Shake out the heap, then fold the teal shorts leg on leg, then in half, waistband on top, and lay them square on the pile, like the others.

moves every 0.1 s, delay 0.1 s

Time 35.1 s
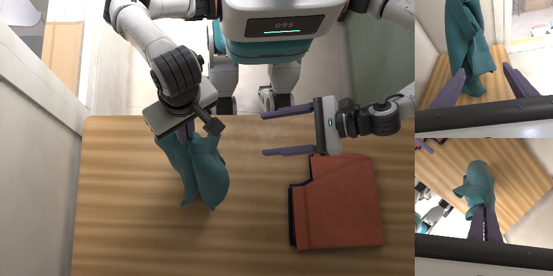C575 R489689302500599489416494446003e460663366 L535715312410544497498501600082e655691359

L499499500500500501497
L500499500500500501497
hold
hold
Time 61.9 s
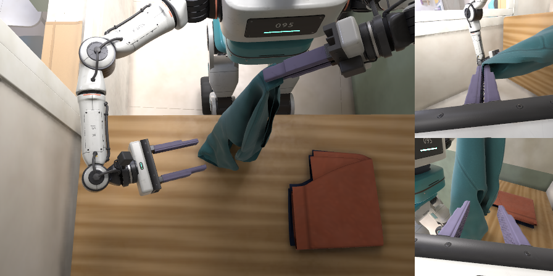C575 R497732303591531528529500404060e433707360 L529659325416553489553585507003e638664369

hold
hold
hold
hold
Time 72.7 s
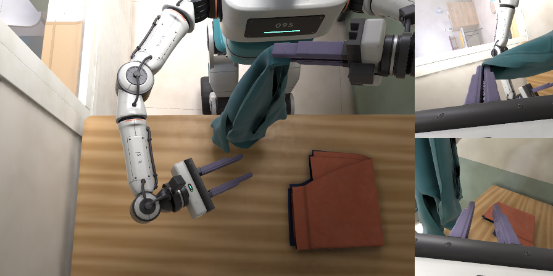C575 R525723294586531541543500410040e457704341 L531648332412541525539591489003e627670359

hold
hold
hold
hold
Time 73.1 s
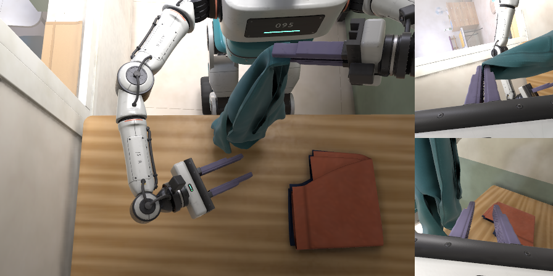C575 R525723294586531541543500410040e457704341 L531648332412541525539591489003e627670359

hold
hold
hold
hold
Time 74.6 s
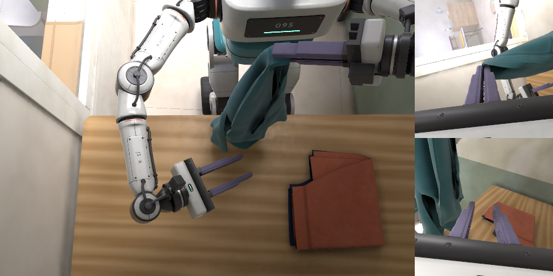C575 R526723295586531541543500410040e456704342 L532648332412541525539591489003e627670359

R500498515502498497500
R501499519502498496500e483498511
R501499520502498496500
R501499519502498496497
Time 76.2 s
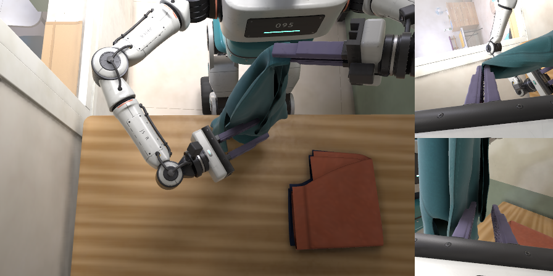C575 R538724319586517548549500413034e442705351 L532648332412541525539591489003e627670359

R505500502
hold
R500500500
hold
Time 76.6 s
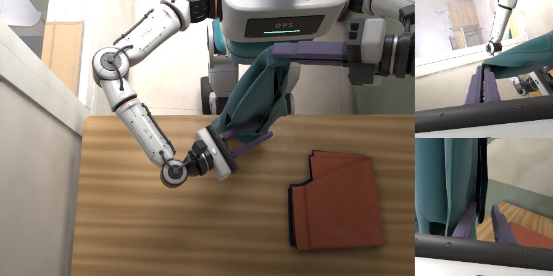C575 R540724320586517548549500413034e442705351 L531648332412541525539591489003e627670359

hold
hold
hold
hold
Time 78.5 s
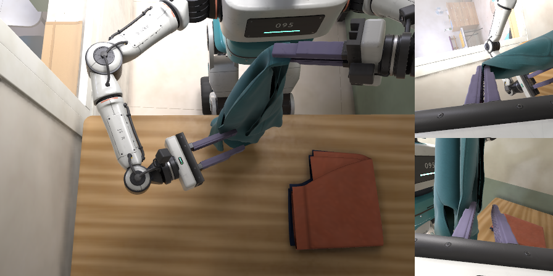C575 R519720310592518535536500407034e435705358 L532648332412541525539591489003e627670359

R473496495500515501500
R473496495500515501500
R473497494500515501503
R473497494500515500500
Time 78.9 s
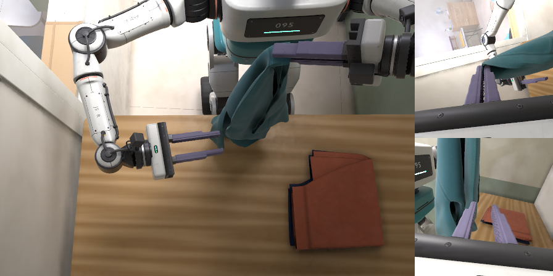C575 R508719308597519516516500401034e427706369 L532648332412541525539591489003e627670359

R474497495500515500500
R474497495500515501500
R475498495500514501500
R479499496500511501500
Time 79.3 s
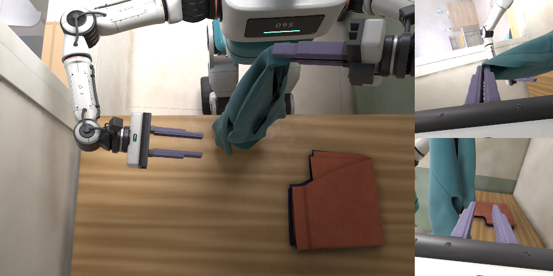C575 R496718305598520491491500400037e418712385 L531648332412541525539591489003e627670359

R485500497500508501500
R493499498
R498499499500501500500
hold
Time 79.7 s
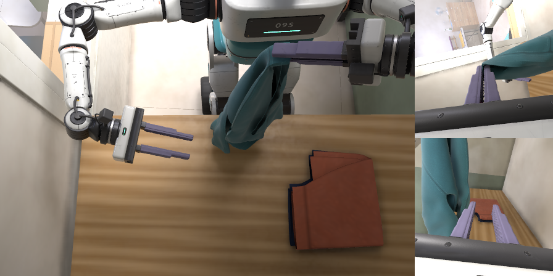C575 R491717304596521484483500401037e417713389 L531648332412541525539591489003e627670359

hold
hold
hold
R500501500
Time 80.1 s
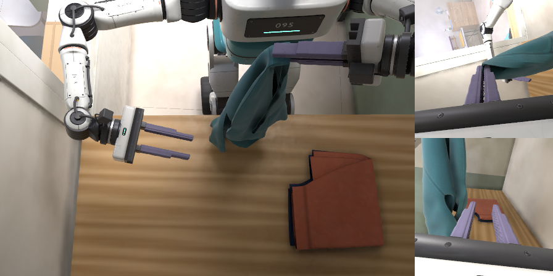C575 R491717304596521484483500401037e417713389 L531648332412541525539591489003e627670359

Re500495502 L500500500e503497501
Re500492502 Le506495500
Re499492502 Le509495498
R500502500e499491502 Le510495497
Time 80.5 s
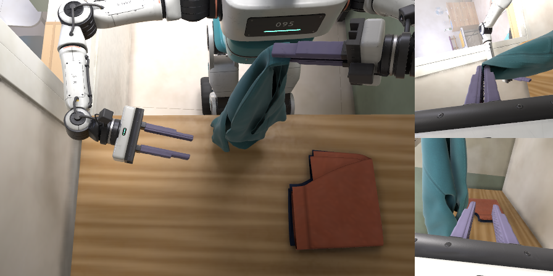C575 R491717304596521484483500401037e417711390 L531648332412541525539591489003e629668359

Re499488502 Le511493497
Re499487501 Le512492497
Re499485501 Le513491497
Re500483501 Le513490498
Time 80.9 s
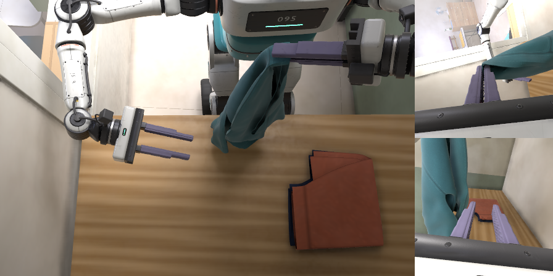C575 R491718304596521484483500401037e416705390 L531648332412541525539591489003e634665358

Re500483501 Le512490498
Re500483500 Le511491497
Re500483500 Le511490497
Re500481499 Le511489498
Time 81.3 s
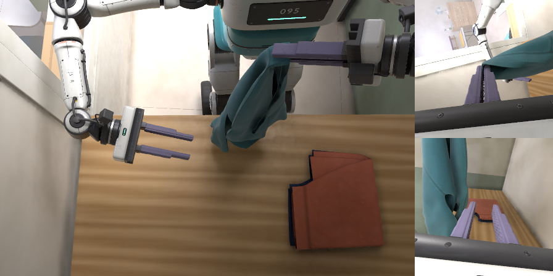C575 R491718304596521484483500401037e416697390 L531648332412541525539591489003e640660357

Re500480499 Le510489498
Re500481498 Le509489498
R500500500e501482498 Le508490499
Re501484498 Le507491499
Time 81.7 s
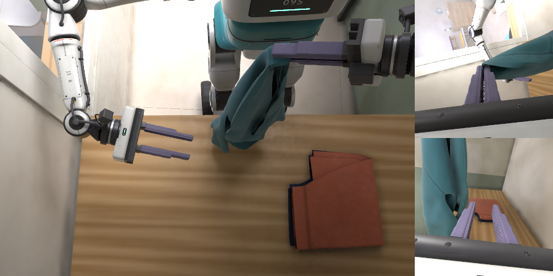C575 R491718304596521484483500401037e417689388 L531648332412541525539591489003e644656356

Re501487498 Le505492499
R500500500e500489498 Le504493499
Re500491499 L500499500e503495499
R500499500 Le502497499
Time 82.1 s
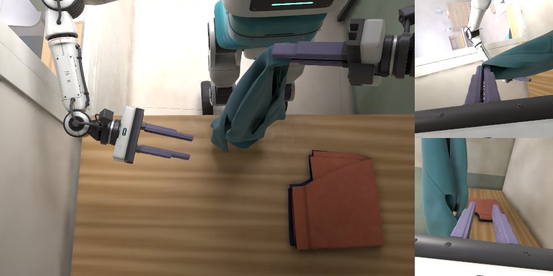C575 R491718304596521484483500401037e417684387 L531648332412541525539591489003e646653356

hold
hold
hold
hold
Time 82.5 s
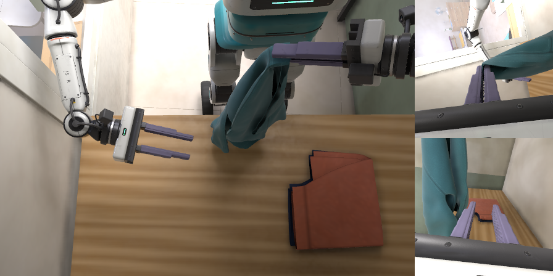C575 R491718304596521484483500401037e417684387 L531648332412541525539591489003e646652355

hold
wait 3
L500497499500496497500
L501495497501491493500
L501493496502486489500
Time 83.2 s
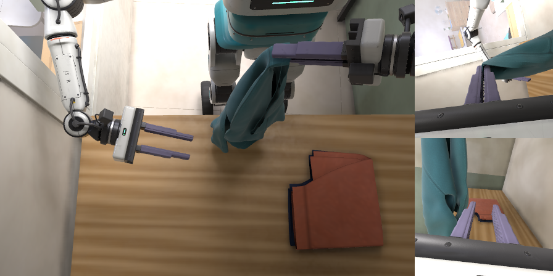C575 R491718304596521484483500401037e417684387 L531648332412542523541591490003e646651356

L500492495504482487500
L500491493507477484500
L500490492510473483500e480457528
L500490493511472485500e475460528
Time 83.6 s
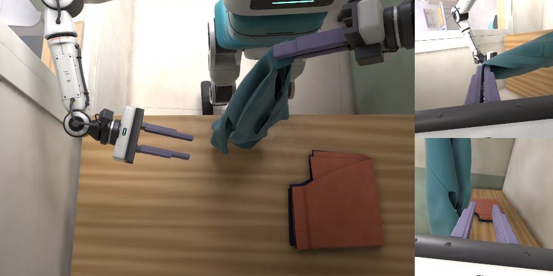C575 R492718304596521484483500401037e417683387 L532644329421561501561578514003e640633367

L501492493513471488500e474468524
L501494493514471491500e473475520
L500495493515471493500e473480518
L500496494515471495500e474483516
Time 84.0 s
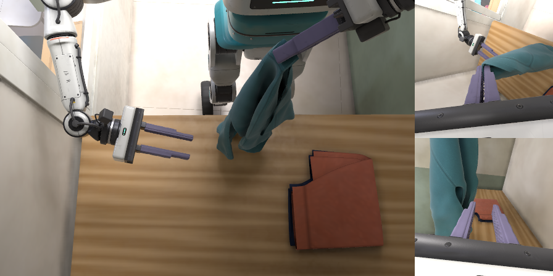C575 R491718304596521484483500401037e417683387 L532641326437576484558560555003e628621377

L500496494514471497500
L501496494514470498500
L501497494514470500500
L500497495514470502500
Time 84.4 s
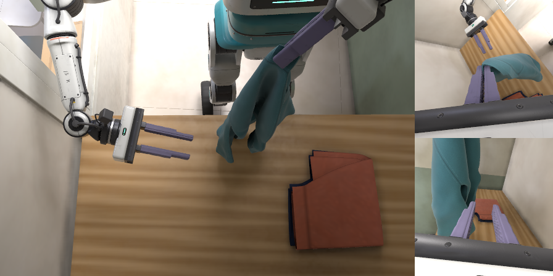C575 R491718304596521484483500401037e417683387 L532640324448582477533544583003e620617381

L500498496514471504500
L500498496514471506500e485497506
L501499495515471507500e488498505
L501499496515471508500e494500499
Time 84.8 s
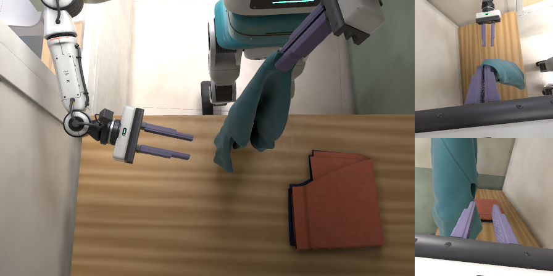C575 R491718304596521484483500401037e417683387 L532639321456586474485522596003e611615384

L500499496514471509500e497501498
L501499496514471509500e496500499
L501499497514471509500e498500497
L500499497514471509500
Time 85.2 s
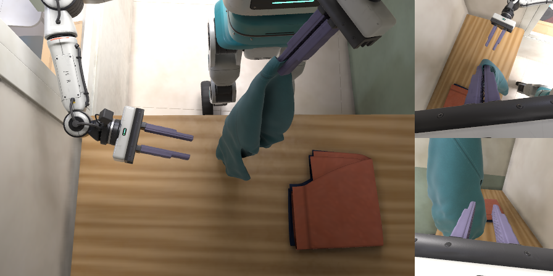C575 R491718304596521484483500401037e417683387 L532639320457586474444497583003e610616383

L501500497515471509500
L501499497515471509500e497501497
L500499497514471509500
L500499497514471509500
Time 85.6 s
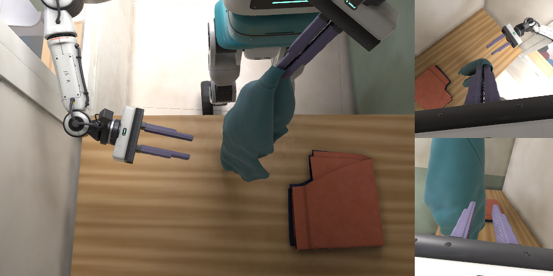C575 R491718304596521484483500401037e417683387 L532639318457586474416473548003e609616382

L501499497514471509500e499501497
L501499497514471508500
L501500497514471509500
L501500497514471509500e499501497
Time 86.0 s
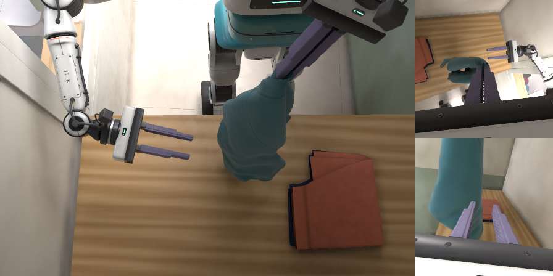C575 R491718304596521484483500401037e417683387 L533639317458587474410456501003e608616382

L501499497514471509500
L501499496514471509500
L500499497514471509500e499501498
L501499498513470509500
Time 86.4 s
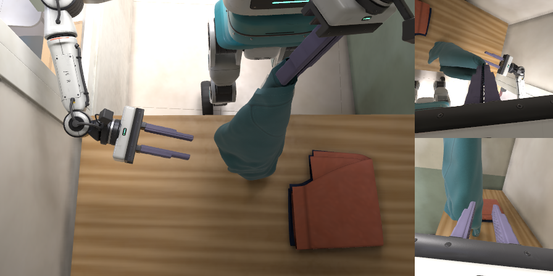C575 R491718304596521484483500401037e417683387 L533639315458587473427450454003e607617381

L502500497513470510500e503500499
L502500497513471510500
L501500497513471510500e504500500
L501500497513471511500
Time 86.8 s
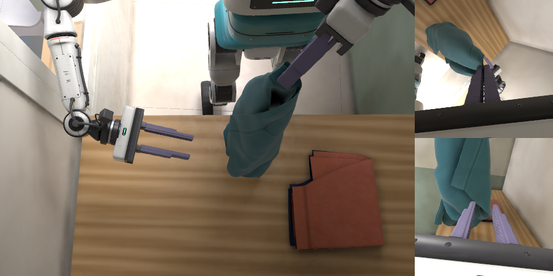C575 R491718304596521484483500401037e417683387 L533639314457586472463455419003e608617381

L501500497513471512500e507499501
R500500500 L502500496512472512500
L502501496512472512500
L501502496512472513500
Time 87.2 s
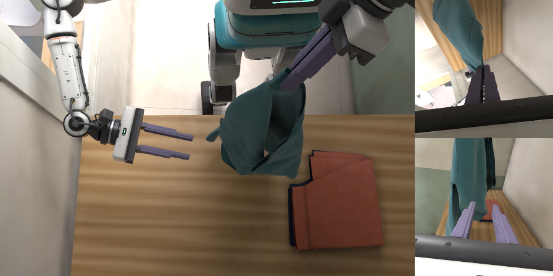C575 R491718304596521484483500401037e417683387 L534640312455584469509470405003e611616383

L501502495512472514500
L501502495510475513500
L501502496508480511500
L501501497506485509500
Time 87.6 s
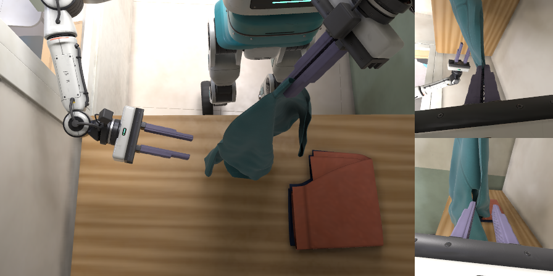C575 R491718304596521484483500401037e417683387 L534641310453581465545488412003e613615385

L501500498505489507500
hold
L500499500500498501500
hold
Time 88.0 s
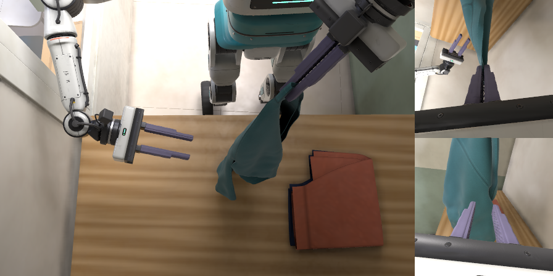C575 R491718304596521484483500401037e417683387 L534642309451579463560500420003e614614388

L500500500500500500500
hold
hold
hold
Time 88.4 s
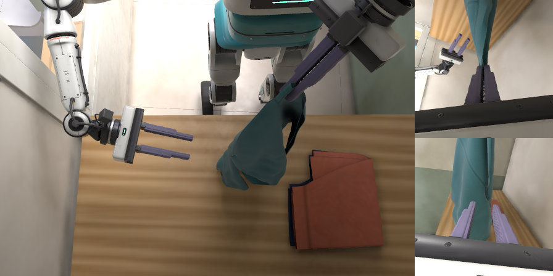C575 R491718304596521484483500401037e417683387 L534642309451579463561500420003e614614388

hold
hold
L500499500499502499500
L500499501498504498500
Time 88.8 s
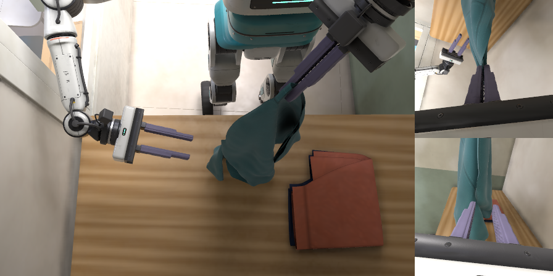C575 R491718304596521484483500401037e417683387 L534642309451579463560500420003e614614388

L500498501497507496500
L500498501496509495500
L499498502495511494500
L499499502494513493500
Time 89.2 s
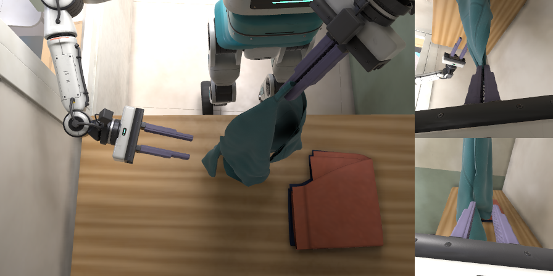C575 R491718304596521484483500401037e417683387 L534641310452580464552493415003e614614386

L500498502494514493500
L500499502494514493500
L500499502493514493500
L499499503493515493500
